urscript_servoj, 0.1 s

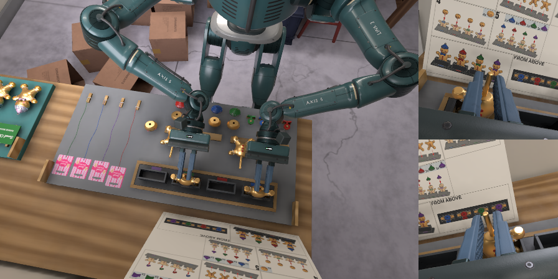R joints 94 29 -119 105 4 -69 -67, 617 -109 122, 96 2 -27, 2 -100 -1, 14. L joints 91 29 -115 105 4 -72 -70, 614 106 123, 96 1 -27, 1 -100 0, 15. Torso joints 327. Base. Camera 733 -22 746, -35 -6 -94, -17 98 1
servoj([1.6464, 0.5149, -2.0696, 1.8276, 0.0782, -1.2044, -1.1656]) # right
rq_move(222) # right
servoj([1.5943, 0.5137, -2.0041, 1.8287, 0.0735, -1.2574, -1.2162]) # left
rq_move(220) # left
set_torso([0.327])
set_base([0.000, 0.000, 0.0000])

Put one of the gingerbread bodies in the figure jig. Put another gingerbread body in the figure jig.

servoj([1.6471, 0.5149, -2.0688, 1.8270, 0.0784, -1.2034, -1.1655]) # right
rq_move(198) # right
servoj([1.5960, 0.5143, -2.0035, 1.8287, 0.0766, -1.2554, -1.2184]) # left
rq_move(198) # left
